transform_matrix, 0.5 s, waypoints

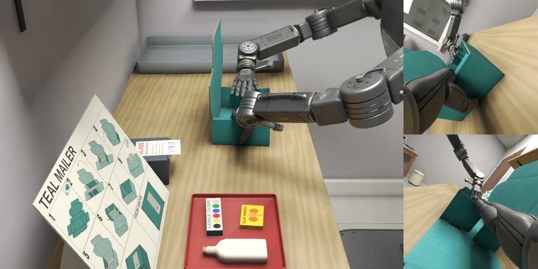R 507 -129 20, -4 48 -88, 17 87 47, 25, tips 46 88 62, 22 120 81, 3 130 85, -15 122 82, -33 102 72. L 535 118 24, 24 -20 -95, 7 98 -19, 12, tips 11 -30 103, 18 -54 104, 4 -54 104, -11 -56 102, -23 -59 91. Camera 570 1424 719, 5 -88 -46, -100 -5 -3
right matrix: -0.985 0.167 -0.043 0.507 0.126 0.868 0.480 -0.129 0.117 0.468 -0.876 0.020; gripper: 0.025; thumb: 0.046 0.088 0.062; index: 0.022 0.120 0.081; middle: 0.003 0.130 0.085; ring: -0.015 0.122 0.082; little: -0.033 0.102 0.072
left matrix: -0.969 0.069 0.238 0.535 0.020 0.979 -0.201 0.118 -0.247 -0.190 -0.950 0.024; gripper: 0.012; thumb: 0.011 -0.030 0.103; index: 0.018 -0.054 0.104; middle: 0.004 -0.054 0.104; ring: -0.011 -0.056 0.102; little: -0.023 -0.059 0.091

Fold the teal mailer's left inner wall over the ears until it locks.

right matrix: -0.983 0.176 -0.058 0.507 0.128 0.871 0.474 -0.129 0.134 0.459 -0.878 0.013; gripper: 0.026; thumb: 0.047 0.086 0.064; index: 0.022 0.120 0.082; little: -0.035 0.101 0.074
left matrix: -0.967 0.072 0.245 0.535 0.024 0.981 -0.193 0.118 -0.254 -0.181 -0.950 0.012; gripper: 0.005; thumb: 0.014 -0.037 0.101; index: 0.018 -0.050 0.104; middle: 0.004 -0.053 0.104; ring: -0.011 -0.054 0.102; little: -0.023 -0.057 0.091
